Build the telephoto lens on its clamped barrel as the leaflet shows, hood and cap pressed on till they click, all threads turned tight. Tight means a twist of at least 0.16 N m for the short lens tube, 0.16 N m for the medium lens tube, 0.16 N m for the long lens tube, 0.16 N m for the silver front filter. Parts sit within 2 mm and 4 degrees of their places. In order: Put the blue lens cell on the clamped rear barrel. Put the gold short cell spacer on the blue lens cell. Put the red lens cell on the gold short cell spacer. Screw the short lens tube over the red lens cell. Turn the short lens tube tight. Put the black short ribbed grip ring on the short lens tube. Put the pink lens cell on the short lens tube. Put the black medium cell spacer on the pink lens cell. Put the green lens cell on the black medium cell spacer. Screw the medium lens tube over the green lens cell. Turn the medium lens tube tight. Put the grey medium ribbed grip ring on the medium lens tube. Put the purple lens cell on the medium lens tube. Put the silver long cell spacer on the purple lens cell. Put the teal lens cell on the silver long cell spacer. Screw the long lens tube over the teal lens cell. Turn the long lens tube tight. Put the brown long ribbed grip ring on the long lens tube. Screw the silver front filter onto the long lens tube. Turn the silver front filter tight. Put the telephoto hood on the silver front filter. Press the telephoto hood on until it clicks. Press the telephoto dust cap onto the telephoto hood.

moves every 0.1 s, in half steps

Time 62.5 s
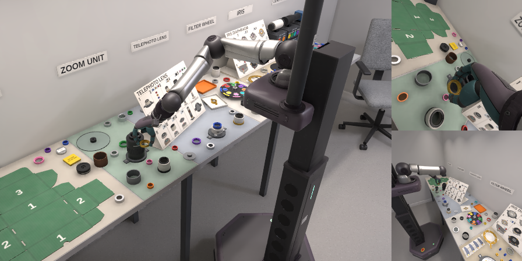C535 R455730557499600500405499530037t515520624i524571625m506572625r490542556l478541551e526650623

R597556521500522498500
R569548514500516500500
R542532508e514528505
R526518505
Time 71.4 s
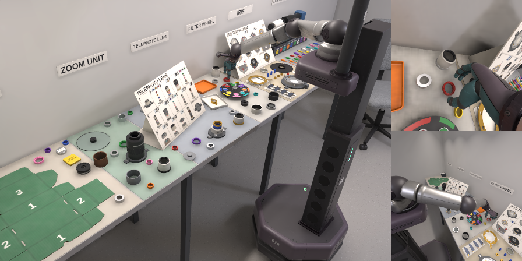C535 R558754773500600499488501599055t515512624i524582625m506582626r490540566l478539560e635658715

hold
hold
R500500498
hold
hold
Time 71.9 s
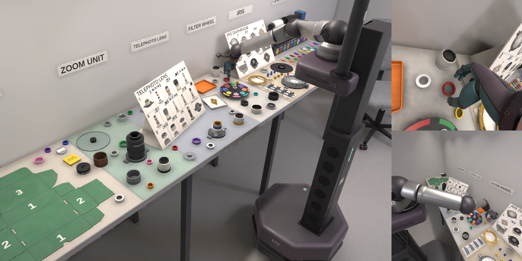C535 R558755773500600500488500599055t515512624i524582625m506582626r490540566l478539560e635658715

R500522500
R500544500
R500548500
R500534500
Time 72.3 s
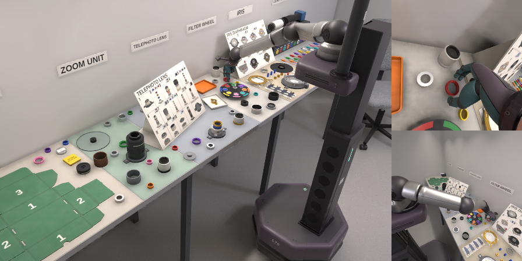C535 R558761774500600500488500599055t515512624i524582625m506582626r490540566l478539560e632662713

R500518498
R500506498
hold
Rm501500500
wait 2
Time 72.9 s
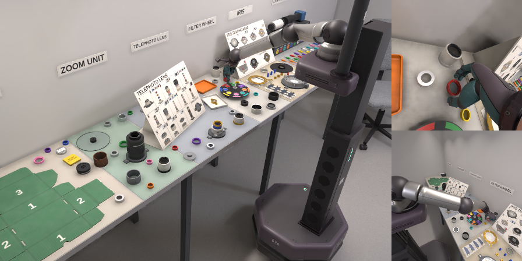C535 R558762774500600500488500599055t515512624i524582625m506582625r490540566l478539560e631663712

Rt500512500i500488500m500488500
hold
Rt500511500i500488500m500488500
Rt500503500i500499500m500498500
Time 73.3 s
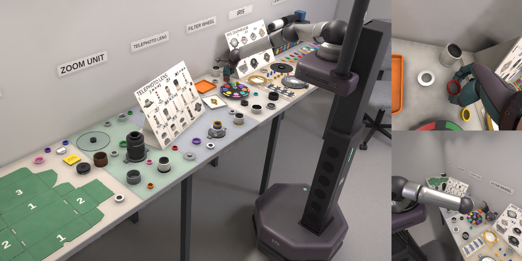C535 R557762773500600500488500599038t514518625i524572626m506572626r490540566l478539560e631663712

Rt501505499i499497499m500498499l501500499
Rt501511498i499495499m500496499r500500497l501500498
Rt502515497i499492498m500494498l501500497
Rr500500497
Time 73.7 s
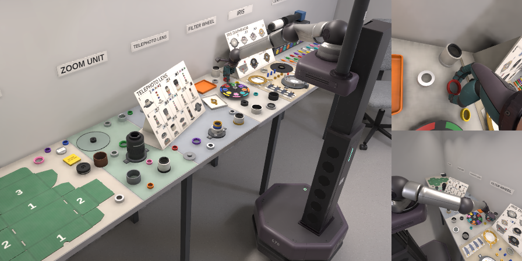C535 R557762774500600500488500599037t515520624i524572625m506572625r490540563l479539557e631663712

R502490496t501515497i499491498m500492498r500500497l501500497e506502500
R502470492r500500497
R498450468t501515497l501501498
R490436429r500500497l500500498
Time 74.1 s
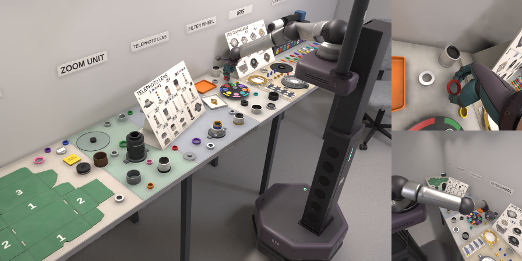C535 R557758771499600500488500599037t515520624i524572625m506572625r490540560l479539555e633661714

R484438389500496500500
R480450359500486500500r500501497l500500498e527462517
R478464345500476498500
R475474338500464500500
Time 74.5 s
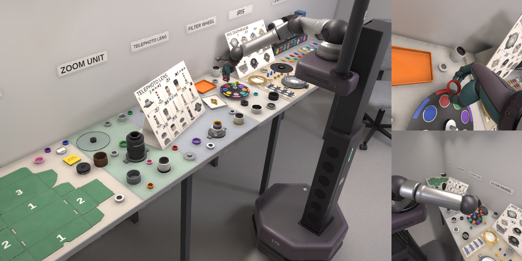C535 R554750749500600500480500598037t515520624i524572625m506572625r490541558l479539553e638654717

R475480338500456500500r500501499l500501499e508480506
R475484338498450500500e502484504
R477486337498450500500e494488502
R477484339498450500500r499501499l500501499e484488499
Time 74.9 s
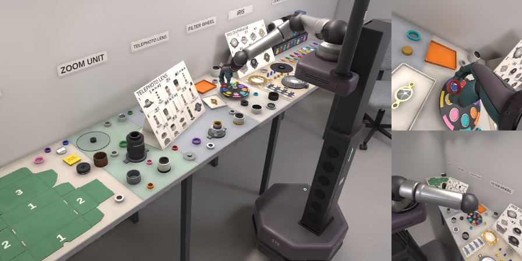C535 R549747723500600500455500589037t515520624i524572625m506572625r490542557l478540552e639651718

R477484337500450500500e476490497
R477484337500450500500e464494492
R477486337500450500500e458498490
R477486339498450500500e451500485
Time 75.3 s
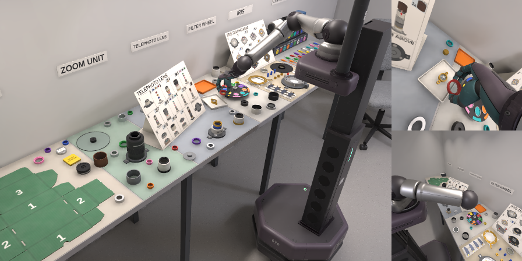C535 R545745696500600500431500573037t515520624i524572625m507572625r490542556l478541551e634650717

R477486339498450500500e445500483
R477484339498450500500e437498479
R477484339500450500500e429502472
R477484339500450500500e426502468
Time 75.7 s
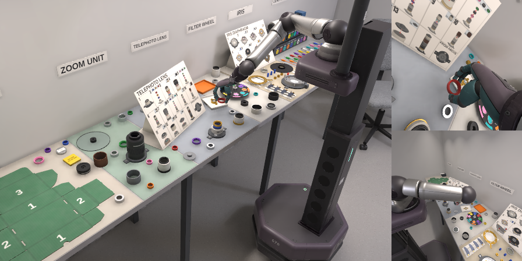C535 R541743670500600500414500551037t515520624i524572625m507572625r490542556l478541551e624650714

R477484339500450500500e422504462
R477484339500450502500e418502456
R477484341498450502500e417500449
R478486347498452500500e419500446
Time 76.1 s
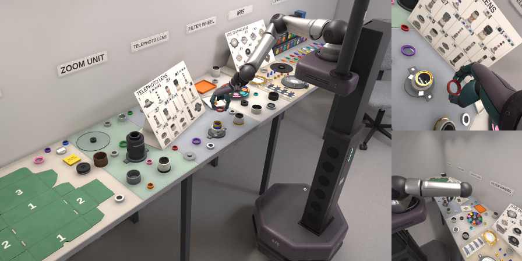C535 R537740643500600500403500524037t515520624i524572625m507572625r490542556l478541551e611650707

R481490369500460500500e429502448
R487500401500470500500
R493506436500480500500
R498508464
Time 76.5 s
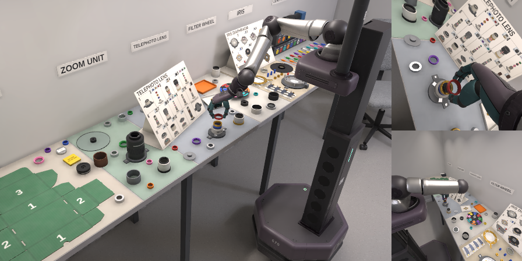C535 R534741628500600500400500508037t515520624i524572625m507572625r490542556l478541551e601650699

R501506484
R500502494498498502500
R502500500
hold
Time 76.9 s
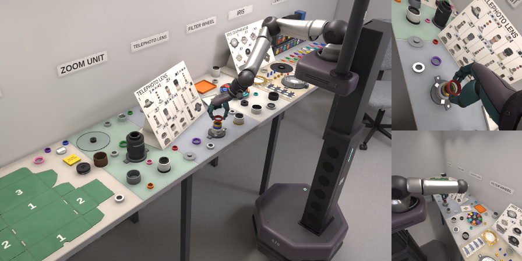C535 R534741626500600500400500506037t515520624i524572625m507572625r490542556l478541551e600651698

hold
hold
R500512500502500500500
R498524500
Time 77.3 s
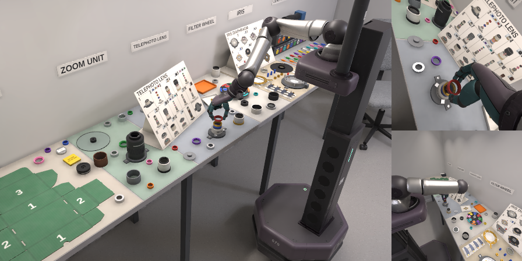C535 R534742626500600500400500506037t515520624i524572625m507572625r490542556l478541551e600651698

R498530500504500500500
R500526500502500500500e498522492
R502520500
R504512500
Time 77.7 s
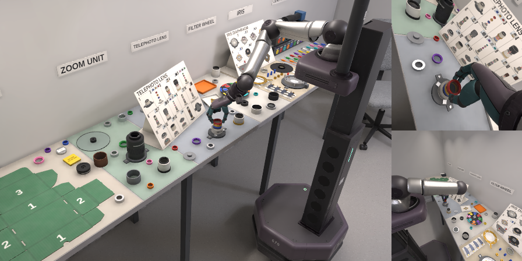C535 R533747626500600501400500506037t515520624i524572625m507572625r490542556l478541551e599654696

R504506500
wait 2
R502500500500502500500t501511498i499494499m500494498
Rt500504500i500498500m500498500
R502498498t500499500i500501500m500501500
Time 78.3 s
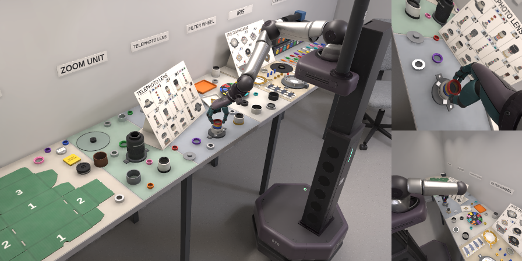C535 R534747626500600501400500507038t515519624i524572625m507572625r490542556l478541551e599655696

R502492500t500497500i500503500m500504500
R504476500t500496500i500505500m500505500
R512462509500494500500t501487500i500515500m500515500r500500503l500500503
R540452532500484500500t501490500i500512500m500512500r500499504l500499503e540452546
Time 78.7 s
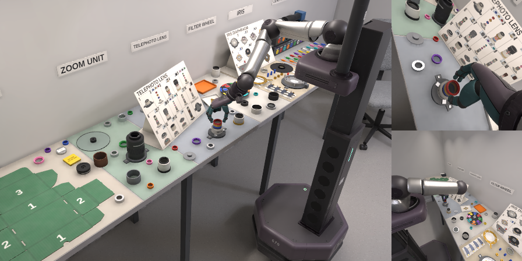C535 R534744626500600501400500506049t515514625i524578626m507578626r490542557l478541552e599653697

R573456562500472500500t500493500m500508500r500498507l501498506e576438572
R602478586498462500500t500499500e606436584
R617502596498458500500r500500504l500500503e624440583
R621526597498460500500r500500502l500500502e628456571
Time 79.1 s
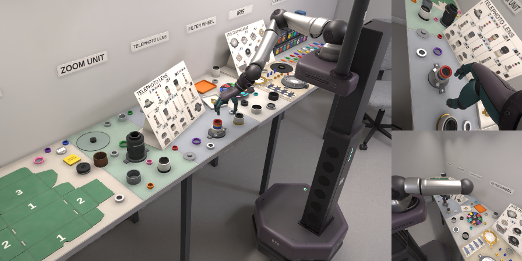C535 R547740638499600501401500488064t515507625i524586625m507586626r490540563l478539557e614643709

R613540592498464500500r500500502e623472557
R592544573498476500500e598494537
R565542552l501500501e571506524
R539532528500494498500r500500501e540516510
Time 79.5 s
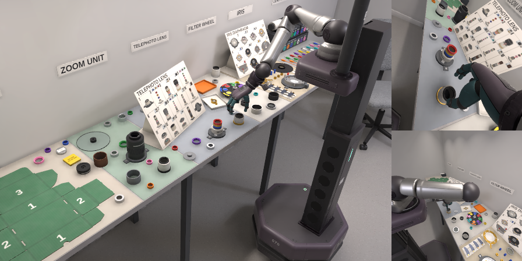C535 R563747651499600500404499473064t515507625i524586625m507586626r490540565l478539559e631641717

R519522513e520512505
Re506510500
hold
R502500500
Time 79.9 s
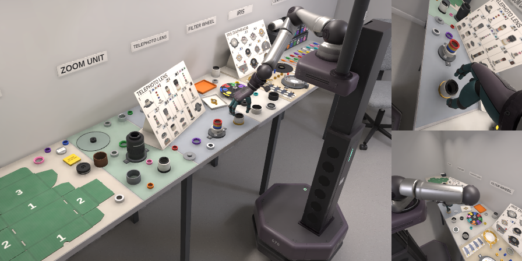C535 R565750653500600500404500471064t515507625i524586625m507586626r490540566l479539559e634643718

hold
hold
R500524500
R498544498
R498550498
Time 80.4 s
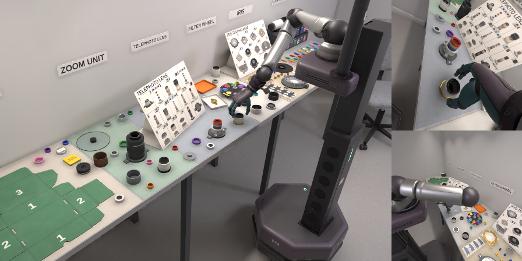C535 R565754653500600500404500472064t515507625i524586625m507586626r490540566l479539559e634645717

R500536498
R500520500
hold
R502502500
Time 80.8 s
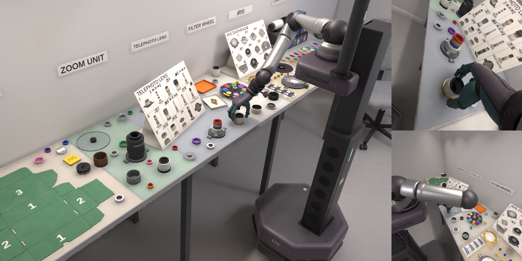C535 R564757653500600500404500471064t515507625i524586625m507586626r490540566l479539559e634650717

hold
hold
Rt500511500i500488500m500488500
hold
Rt500510500i500488500m500488500
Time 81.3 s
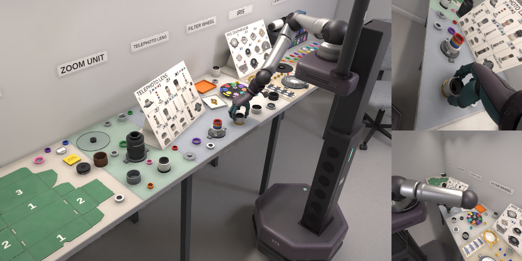C535 R565757653500600500404500471048t515514625i524577626m507577626r490540566l479539559e634650717

Rt500499500i500496500m500499500
Rt500505499i499499500m500498499r500500499
Rt501512498i499497499m500496498r500500497l500500497
Rt501516498i499495499m499494498l501500497
Rr500500497
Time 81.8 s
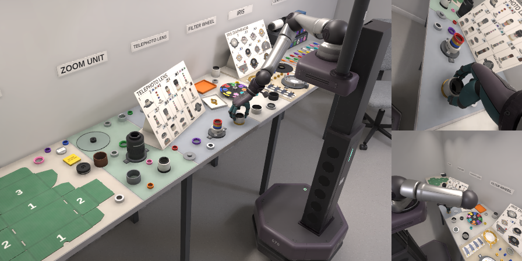C535 R565757653500600500404500471047t515515624i524577626m506577625r490540564l479539557e634650717

R500488498t501515498i499491499m500491498r500500497l501501498
R500468498500498500500l500500498
R492444494500480500500r500500497l500500498
R483424489500452500500t500515498r500501497l500500498
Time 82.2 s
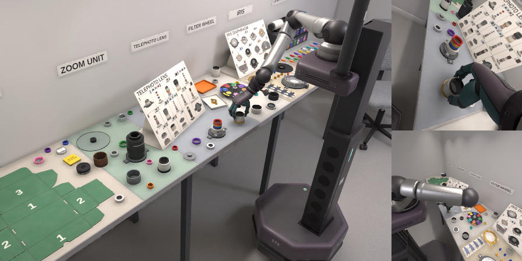C535 R564754653500600500405500469046t515515624i524577626m507576625r490540561l479540555e632645717

R473416485500424500500
R467418482500404500500r500501497l500501498
R467426482500394500500
R471430482500392500500
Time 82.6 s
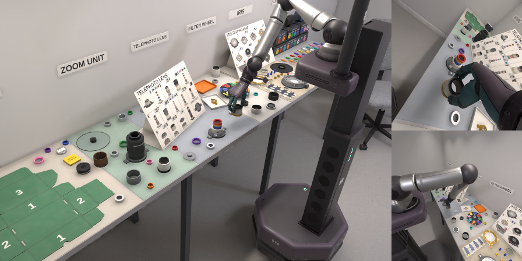C535 R559741650500600500430500429046t515515625i524577626m507576625r490541557l478540552e615619709

R477440487500404500500r500501499l500501499e420418424
R482454491500426500500
R490468495500450498500
R496482498500470498500r500501499l500501499
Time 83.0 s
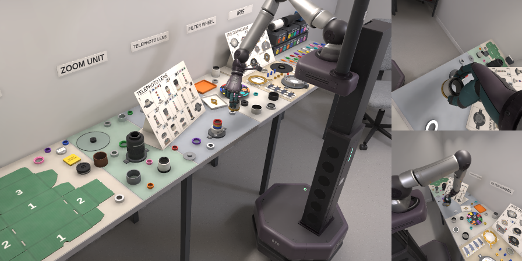C535 R555733648499600500469500405046t515515625i524577626m507576625r490542557l478541551e604608699

R498490498500484500500
R500494498
hold
hold
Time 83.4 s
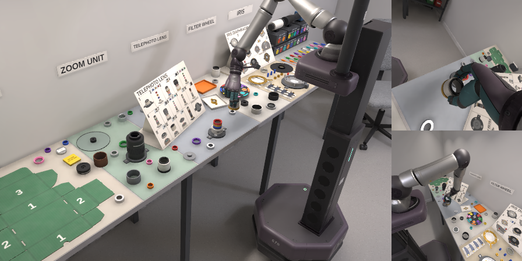C535 R555732648500600500476500403046t515515625i524577626m507576625r490543556l478542551e603607697

hold
B500502500
B500510500
B500523501
B500538501
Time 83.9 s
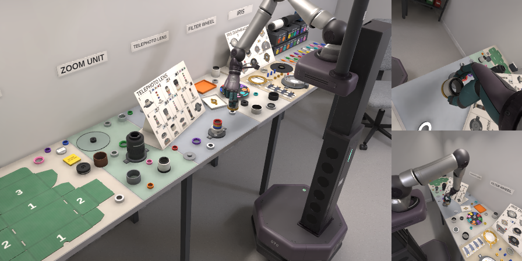C535 R552732646499600500476500403046t515515625i524576626m507576625r490543556l478542551e600607694

B500548501
B500551501
B500546501
B500534501
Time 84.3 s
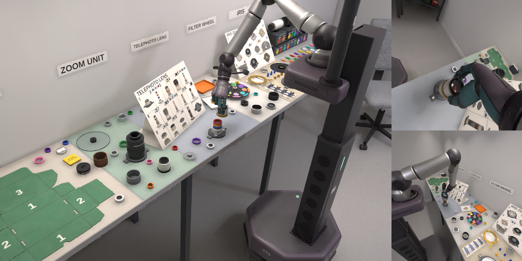C535 R537732629500600500476500403046t515515625i524577626m507576625r490543556l478542551e585607679

B500518501
R508496506498500500500
hold
hold
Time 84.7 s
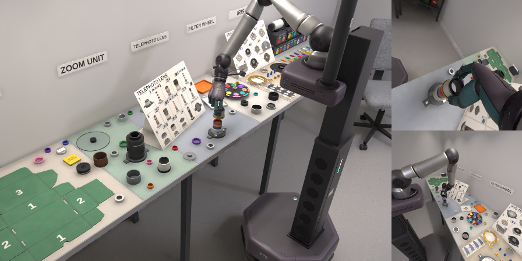C535 R535732627500600500477500403046t515515625i524576626m507576625r490543556l478542551e583607676

hold
hold
hold
hold
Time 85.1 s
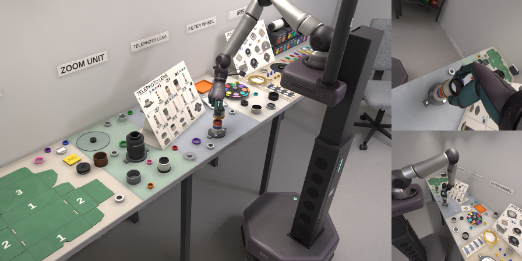C535 R534732626500600500477500403046t515515625i524576626m507576625r490543556l478542551e582608676

hold
R498512500
R494522498
R496524498
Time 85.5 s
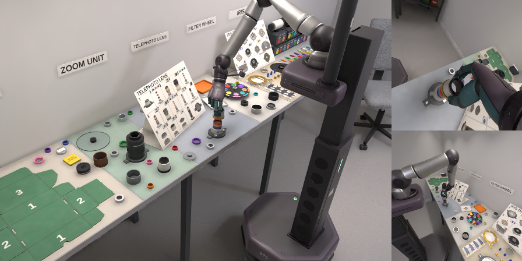C535 R534733626500600500476500403046t515515625i524576626m507576625r490543556l478542551e582609676

R498516498
hold
R502502500
hold
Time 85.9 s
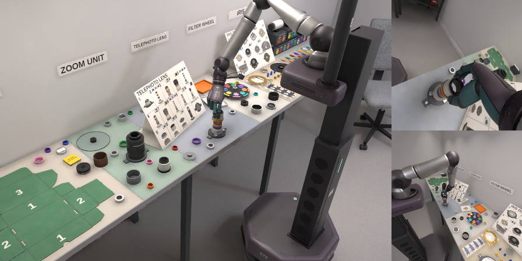C535 R533736626500600500477500403046t515515625i524576626m507576625r490543556l478542551e581611676

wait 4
R504498500
hold
hold
R504504502
R504510502
R504518502500500498500
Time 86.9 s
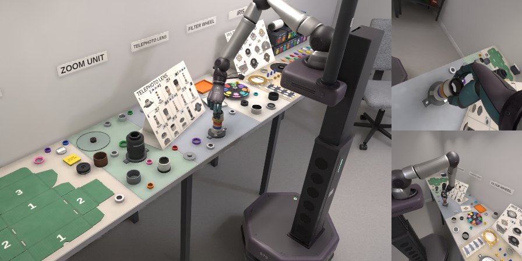C535 R533737626500600500477500403046t515515625i524576626m507576625r490543556l478542551e581612676

R504522502
R504528500
R504532500
R502536500
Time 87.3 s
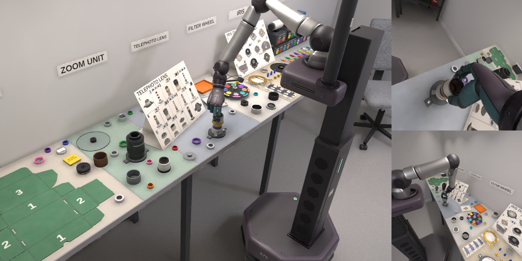C535 R534741626501600500477500403046t515515625i524576626m507576625r490543556l478542551e579616676

R502536500
R502530500
R502522500500500502500
hold
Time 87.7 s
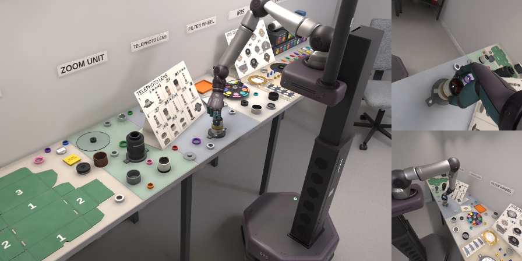C535 R534747626501600499477500403046t515515625i524576626m507576625r490543556l478542551e578621676

R502506500
hold
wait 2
R504502500t500518497i500491498m499491498
Re513518515
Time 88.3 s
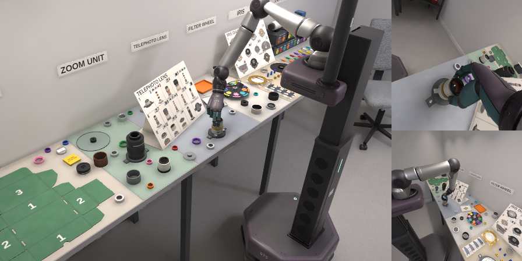C535 R533747626500600499477500403046t514515624i524576625m506576625r490543556l478542551e578622677

Rt501518497e527530527
Ri499491499e540540538
Re542548538
Re540548534
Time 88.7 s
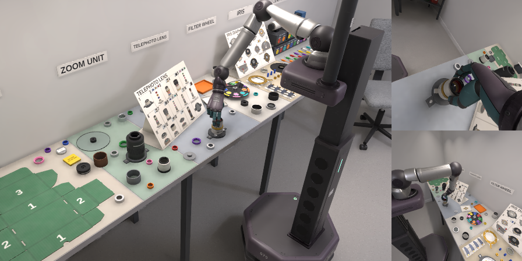C535 R534747626500600499477500403046t514515624i524576625m506576625r490543556l478542551e584627682

Re544552534
Re544554532
hold
hold
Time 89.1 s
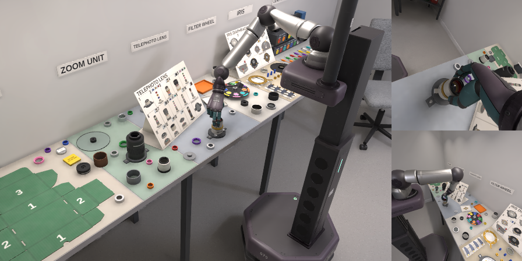C535 R534747626500600499477499403046t514515624i524576625m506576625r490543556l478542551e590634687

R502500500500528500500
R502500500500556500500
R502502500500588500500e531486518
R504502498500608500500
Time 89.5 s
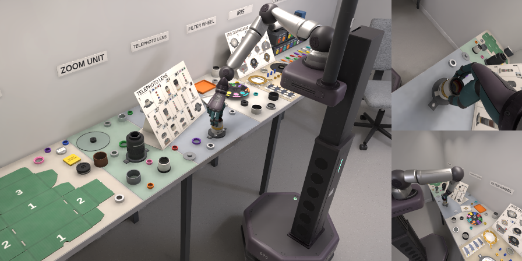C535 R534748626501600500448501414046t514516624i524576625m506576625r490543556l478542551e592632688

R502500498498624500500
R502500498496632502500e376396391
R502500502498636502500
R502500506502640502500t506519498i499493499e390464384
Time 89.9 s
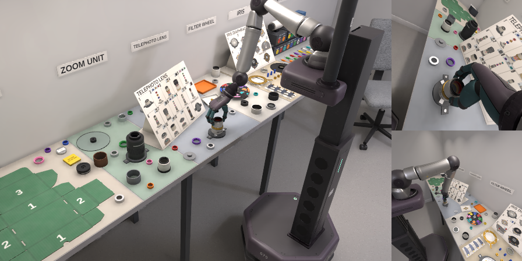C535 R533747626500600497404499471046t511514624i524574625m506575625r490543556l478542551e578618676

R504500506504642500500
R506500506504642498500
R508500504504642498500t505520497m500494499e440530429
R508500502504642498500e453546443
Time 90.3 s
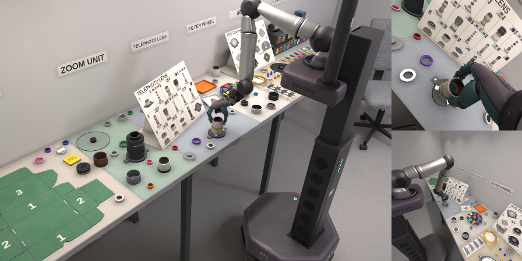C535 R533747627499600498412500548046t514513624i524574625m506574625r490543556l478542551e565618661

R508500500504642498500
R508502500502642498500
R508500498500642498500
R506500498500642498500e489568489
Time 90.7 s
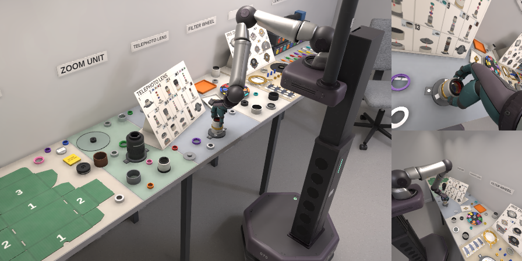C535 R534748627498600499472500596046t515513624i524575625m506575625r490543556l478542551e560627655

R506500498500642498500
R506502496500642498500
R506500496500642498500
R504500496500642498500
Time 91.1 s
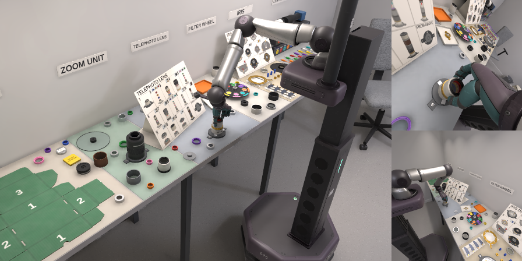C535 R534748627499600501549500587046t515514624i524575625m506575626r490543556l478542551e560637655

R504500498500642500500
R502502498500642500500
R502500498498642500500t501520497
R502500498498642500500
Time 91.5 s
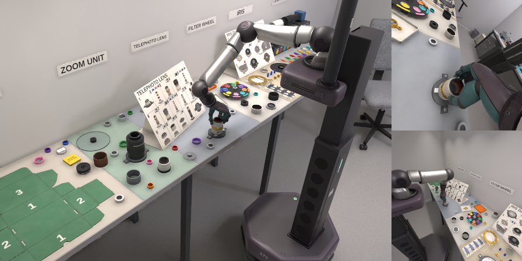C535 R534748626499600501596500526046t515514624i524575625m506575626r490543556l478542551e563645660

R502500500498642500500e555544563
R502500500498642500500
R500502500498642500500
R500502500498642500500
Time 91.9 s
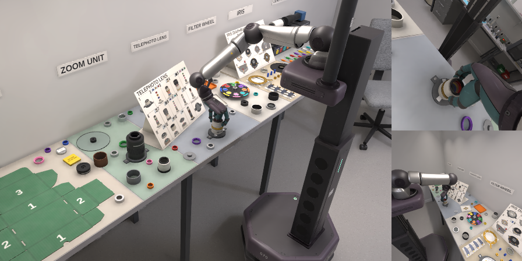C535 R534748626500600501587500450046t514514624i524575625m506575626r490543556l478542551e573651671

R500500500498642500500
R500500500498642500500
R500500502498642500500
R502500502498644500500t504519497i499491498m500492498
